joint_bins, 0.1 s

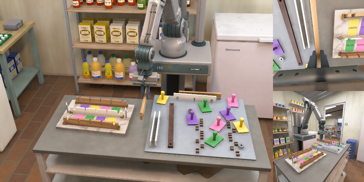R joints 10 32 -3 109 2 40 -14, 531 -105 143, 0 0 -100, 0 -100 0, 10. Torso joints 422. Base. Camera 1835 69 1009, -83 -14 -54, -14 99 -3

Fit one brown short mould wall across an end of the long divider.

138 130 127 125 129 129 119 0 128 128 128 128
